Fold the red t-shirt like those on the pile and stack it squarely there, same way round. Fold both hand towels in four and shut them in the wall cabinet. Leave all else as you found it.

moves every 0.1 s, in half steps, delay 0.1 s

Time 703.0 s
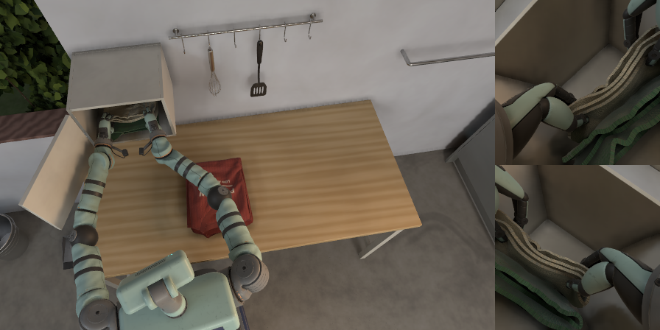C562 R396785461460550577491414551004t514531604i517549606m504548605e475790370 L361786455497552586508586449005t514469604i518453605m503452605e358791333

R504498492 L503498491
R505504489 L503502491
R503506491 L503504491
R503504491t504534480 L503502491e496502498
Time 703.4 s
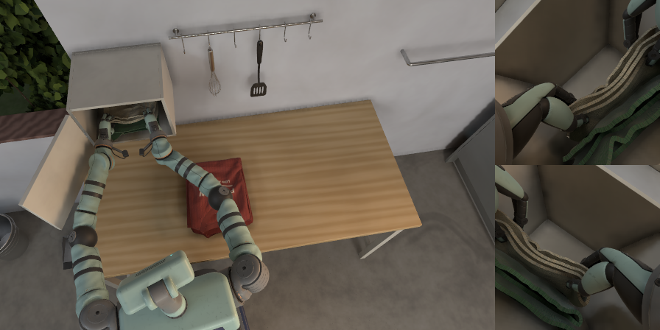C562 R396786460460550577492414551004t514531604i517549606m504548605e475791370 L361786454497551586508586449005t514469604i518453605m503452605e357792332

Rt502527487i499481491m500491496 Lt502472487i499518492m500509496e498494501
R502494496t500511496i500492497m500497499 L500494497t500489496i499506497m500503498
R500490497t499496500i500503499m499504500 L502490499t499503500i500495500m500496500
R503492498t498498500i500501500m500502500 Lt499502500i502497500m501498500
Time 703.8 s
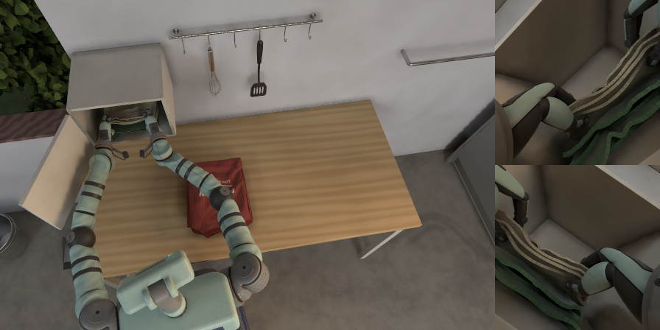C562 R396787460460549577492414551006t514530604i518549606m504549606e476792370 L361787454497551586508586449007t514470604i516452605m503451605e356792332

R503492498t498493500i500506499m500506499 L500492497t499507500i502493500m501494500e505490504
R502490499t498497500i500502500m500503500 L502490499t498503500i502497500m501497500e506490505
R502490499t498492499i500507499m500508499 L502490499t498507499i501493499m500493499e509492506
R504492499t499496499i500503500m500502500 L503492498t499504500i500498500m500498500e509494506
